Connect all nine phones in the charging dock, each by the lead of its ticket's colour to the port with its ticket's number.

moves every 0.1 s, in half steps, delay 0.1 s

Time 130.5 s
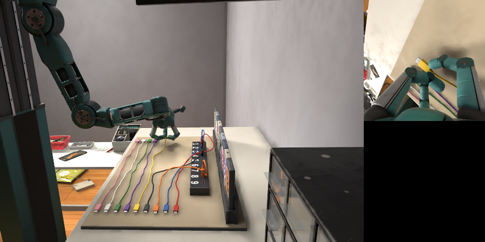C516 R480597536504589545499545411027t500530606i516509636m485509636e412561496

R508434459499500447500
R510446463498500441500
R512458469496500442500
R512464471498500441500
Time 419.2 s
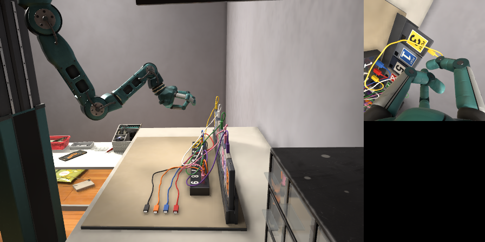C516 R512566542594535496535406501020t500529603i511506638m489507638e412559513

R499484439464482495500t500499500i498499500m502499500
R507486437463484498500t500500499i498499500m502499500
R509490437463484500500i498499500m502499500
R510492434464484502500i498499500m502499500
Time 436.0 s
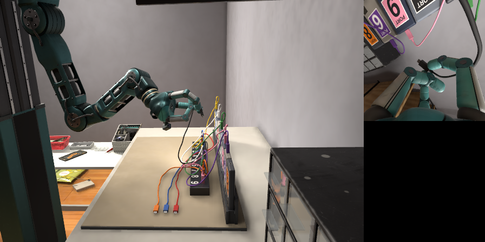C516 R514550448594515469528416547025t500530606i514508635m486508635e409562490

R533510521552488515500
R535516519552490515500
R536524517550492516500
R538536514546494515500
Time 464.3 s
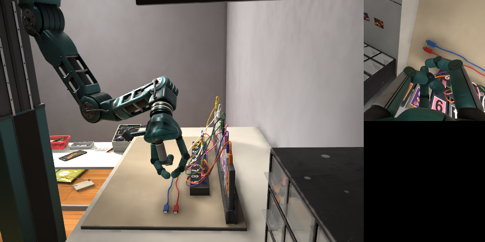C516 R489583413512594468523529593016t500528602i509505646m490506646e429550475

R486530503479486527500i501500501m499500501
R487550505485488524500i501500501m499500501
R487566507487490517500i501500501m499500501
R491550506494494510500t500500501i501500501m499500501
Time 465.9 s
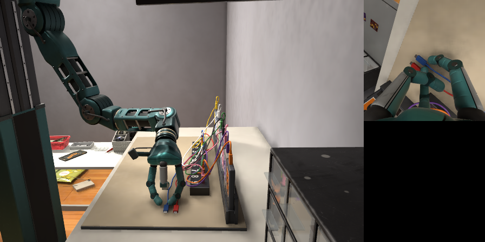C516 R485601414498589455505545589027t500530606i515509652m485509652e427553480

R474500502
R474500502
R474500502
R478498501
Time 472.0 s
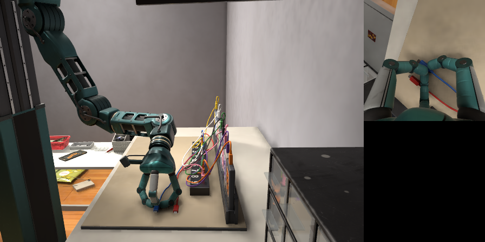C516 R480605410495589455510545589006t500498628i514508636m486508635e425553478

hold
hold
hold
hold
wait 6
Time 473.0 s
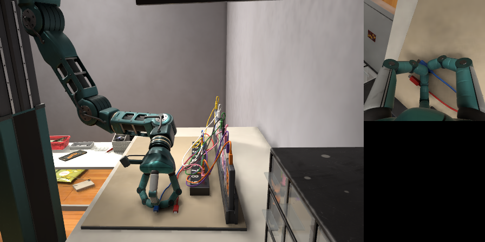C516 R480605410495589455510545589005t500498628i514508636m487508635e425553478

hold
Rm520488482
hold
hold
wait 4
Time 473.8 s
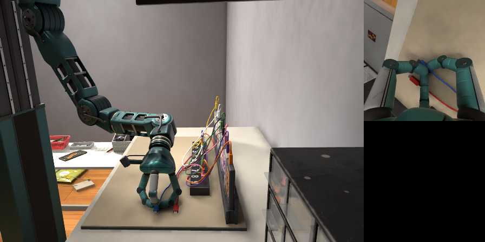C516 R480605410495589455510545589005t500498628i514508636m487508635e425553478

hold
hold
hold
hold
Rt500517494
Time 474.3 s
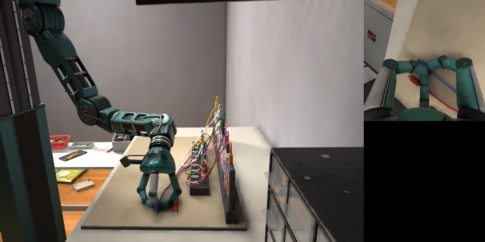C516 R480605410495589455510545589005t500498628i514508636m487507635e425553478

hold
Rt500517492
Rt500516487
Rt500515485
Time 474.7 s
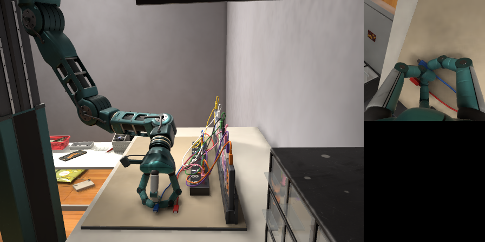C516 R480605410495589455510545589014t500516620i514508636m487507635e425553478

hold
hold
hold
hold
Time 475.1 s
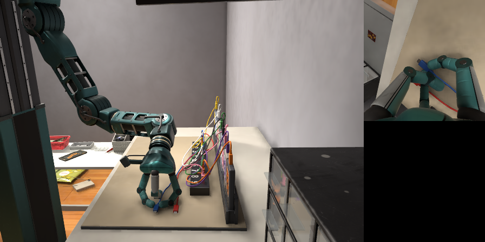C516 R480605410495589455510545589023t500529607i514508636m487507635e425553478

hold
hold
hold
hold
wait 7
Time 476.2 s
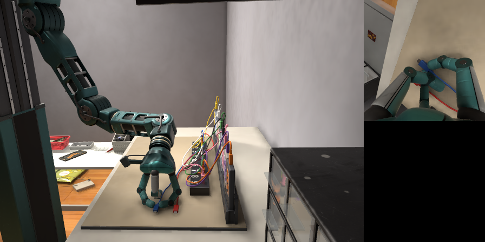C516 R480605410495589455510545589023t500530607i514508636m487507635e425553478

hold
hold
hold
hold
hold
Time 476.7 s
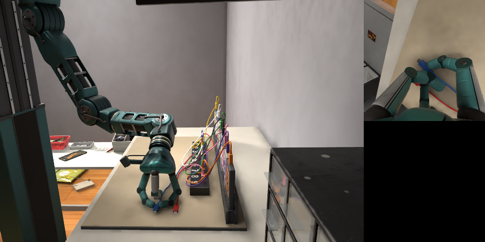C516 R480605410495589455510545589023t500530607i514508636m487507635e425553478

hold
hold
hold
hold
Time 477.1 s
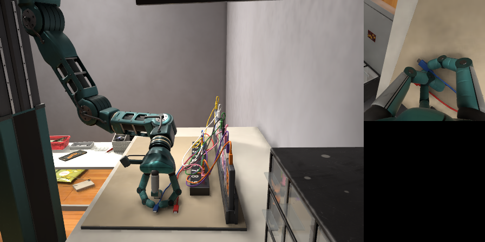C516 R480605410495589455510545589023t500530607i514508636m488507635e425553478

hold
hold
hold
hold
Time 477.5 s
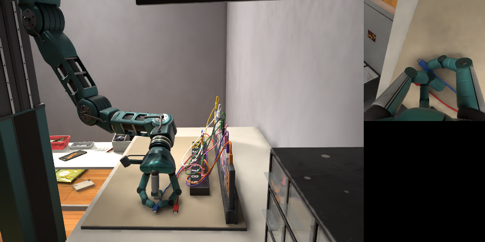C516 R480605410495589455510545589023t500529607i514508636m488507634e425553478

hold
hold
Rt500499500m510494492
Rt500499502m509495494
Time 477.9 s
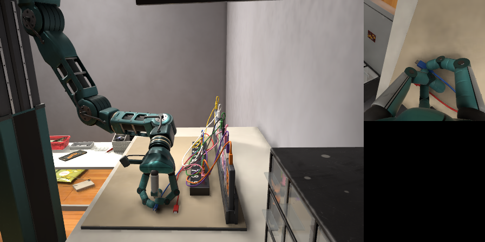C516 R480605410494589455510545589015t500530604i511506637m497502625e425553478

Ri483490481m508495496
Ri485491481m507496497
Ri486491482m506496498
Rt500500502i490494489m504497499
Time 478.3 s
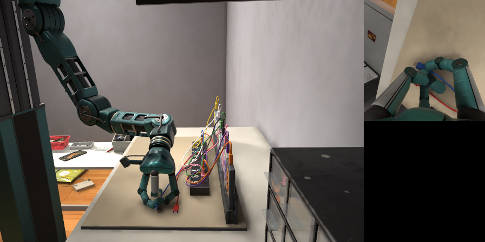C516 R480605410495589455510545589012t500530603i509505637m498501624e425553478

R500500500t500500503i497498497m501499499
R500498500t500499504i500500499m500500499
R500496500t500498504i501501499m499500499
R500496500t500497505i502501499m499501499
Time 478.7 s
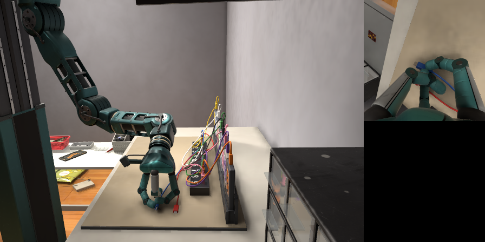C516 R480604410495589455510545589013t500531602i510506637m497502625e425553478

R500494500t500496502i502501499m499501499
R500490500t500480517i505503499m492505504
R500486500t500465526i511506499m484509508
R500488500t500463526i511506499m484509507
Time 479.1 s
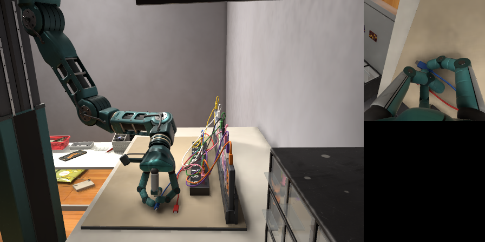C516 R480603410495589455510545589015t500526605i513508637m494504627e425553478

R500492500t500469518i506503500m489506506
Rt500481508i500500501
Rt500489505i497498500m499500502
Rt500494502m502499501
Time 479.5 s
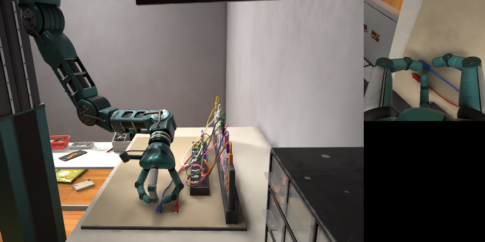C516 R480601410495589455510545589027t500484634i522513636m479512635e425553478

R502500500500498500500i497498500
R507500496500496500500t500501500i498499499m501499499
R511502496500494500500t500500501i499500500m501500500
R509504496t500501499i498499499m502499499
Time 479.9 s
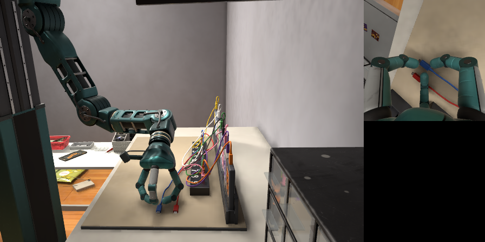C516 R481601410495589455509545589027t500479636i518511636m480512636e425553478

R504506499t500504498i494497497m506496497
R500510500t500499500i500500501m501499501
R498512500m500500501
R500514500i503502502
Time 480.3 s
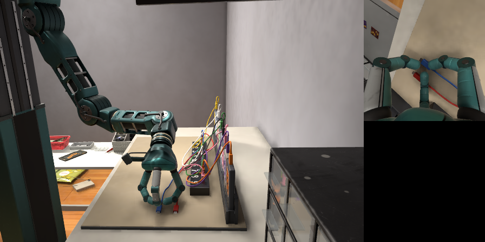C516 R482603409496589455507545589020t500482635i515509635m484509635e426553478

R500512500
hold
hold
hold
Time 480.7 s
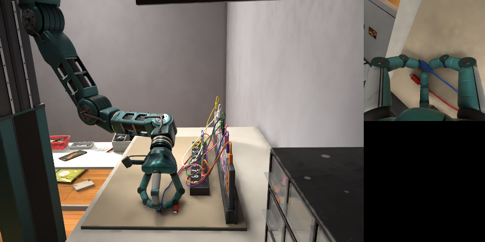C516 R482605409496589455507545589024t500479636i518510636m482510636e426553478

Rt500505500i497498501m503498501
Rt500506500i496498501m504498501
Ri496498500
Rt500504500i495497500m504497500
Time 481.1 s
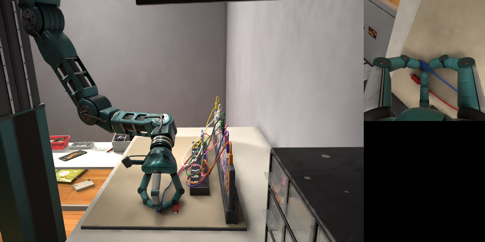C516 R482605409496589455507545589019t500482637i516509637m484509637e426553478

Rt500504500i496497500m505497500
Rt500504500i500500499m501500500
Rt500501498i495497496m505497496
Rt500506494i487492489m513492489
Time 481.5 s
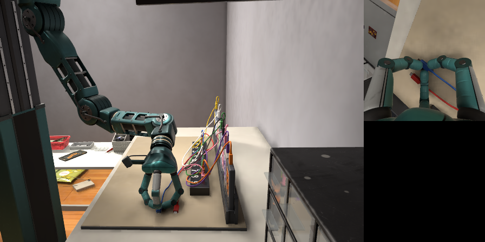C516 R482604409496589455507545589013t500488636i514508638m486508638e426553478

Rt500512489i479488481m521488481
Rt500515488i475485475m525486475
Rt500510493
Rt500502500i475486476m525486476
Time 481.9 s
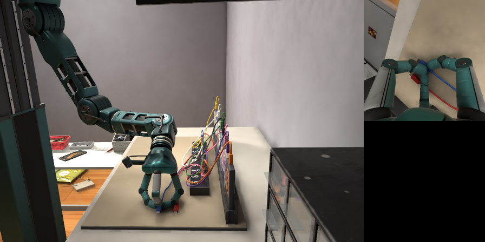C516 R482605409496589455507545589005t500499626i514508636m486508637e426553478

Rt500497504i477487478m523487478
Rt500495505i479488482m521488482
Rt500495504i482489485m518490485
Rt500495503i484490487m516491487
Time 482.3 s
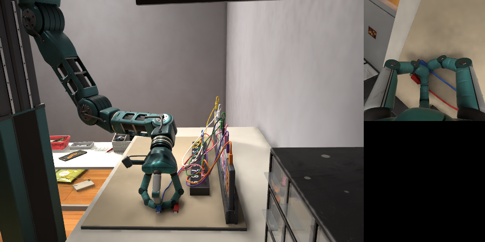C516 R482605409496589455507545589005t500500627i514508636m486508637e426553478

hold
Rt500517493
Rt500517493
Rt500517491
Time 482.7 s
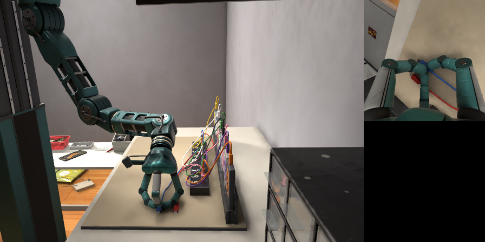C516 R482605409496589455507545589005t500499629i514508637m486508637e426553478

Rt500516487
Rt500516485
Rt500513487
hold
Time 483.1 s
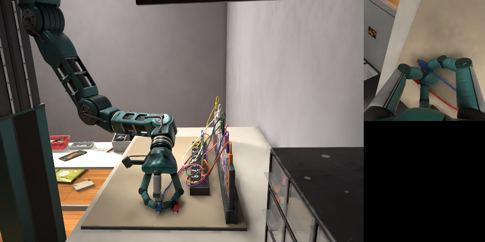C516 R482605409496589455507545589019t500523614i514508637m486508637e426553478

hold
hold
hold
R502476510
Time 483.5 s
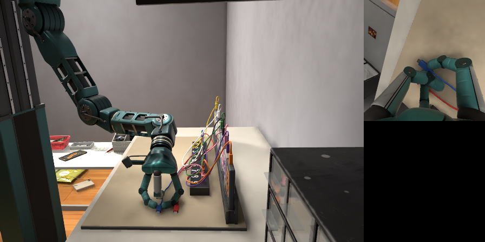C516 R482605409496589455507545589024t500529607i514508637m486508637e426553478

R507446521500500498500
R513420540497500488500
R512410555499500478500
R514412566498500464500
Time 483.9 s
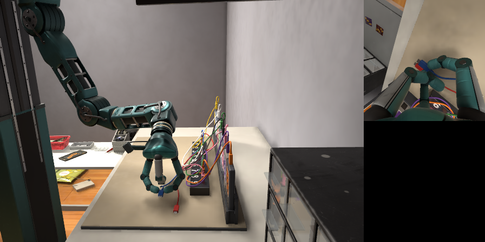C516 R484593415501589454510545589024t500529607i514508636m486508637e424554480

R515422570498500453500
R515434570499500447500
R517442570499500447500
R517450568499500447500
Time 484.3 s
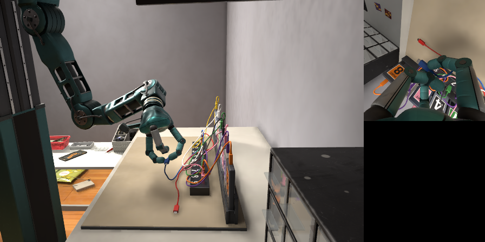C516 R487579427526584453522542588024t500529607i514508636m486508637e416559487

R517456568499500447500
R516460566498500445500
R519462568498500445500
R518464566499500447500
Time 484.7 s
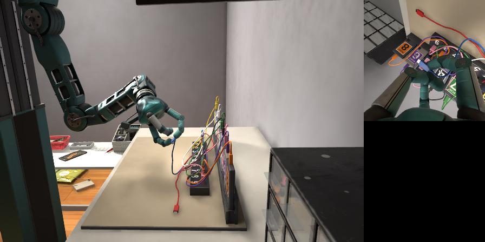C516 R492568443558565451538531587024t500529607i514508636m486508637e407562493

R518468566499500447500
R520472565503504446500
R521474567509504447500
R521474567513504448500
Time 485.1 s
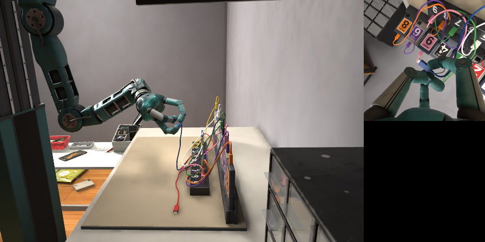C516 R497561456577539450548515586024t500529607i514508636m486508637e400564497

R520478565518504449500
R522480565520504451500
R525480566522502452500
R525482568525500454500
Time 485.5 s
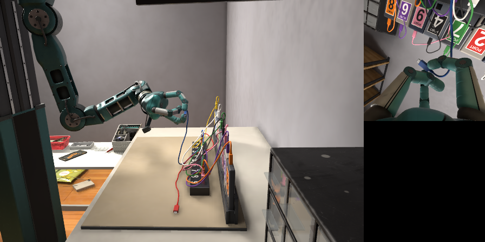C516 R502555470586515451551487585024t500529607i514508636m486508637e399564499

R525482568529498455500
R527484570531494456500
R530486571535492462500
R533486577541490473500
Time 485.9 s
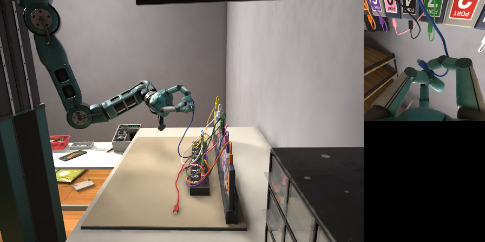C516 R507552484589497454540455580024t500529607i514508636m486508637e403563502

R534488583548486484500
R536490580550484493500
R535492574549482502500
R533496569549482508500
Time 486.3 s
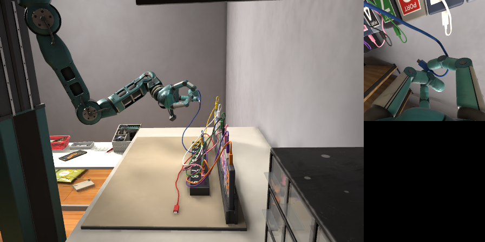C516 R514550498591499459528430566024t500529607i514508636m486508637e410561507

R530500565550484512500
R529504559550486514500
R530506553550486516500
R531510547550488516500
